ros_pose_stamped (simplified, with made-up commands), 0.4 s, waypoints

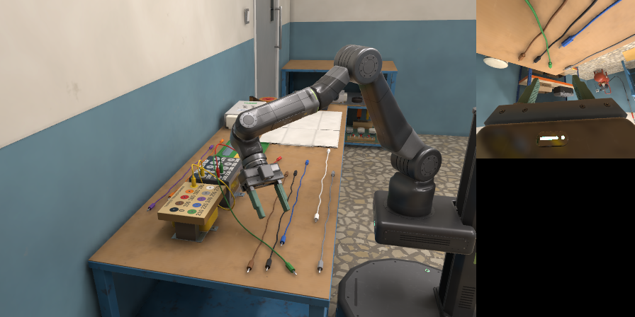R 458 445 107, -47 52 -71, -71 -70 -4, 66. Base. Camera 288 1344 628, 26 -89 -38, -96 -27 -3
pose: {position: {x: 0.4579, y: 0.4446, z: 0.1070}, orientation: {x: -0.855, y: 0.351, z: 0.344, w: 0.163}}
gripper: {position: 0.0664}
base: {forward: 0.0000, left: 0.0000, turn_left: 0.000}

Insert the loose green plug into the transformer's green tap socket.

pose: {position: {x: 0.4343, y: 0.4844, z: 0.0641}, orientation: {x: -0.829, y: 0.367, z: 0.386, w: 0.170}}
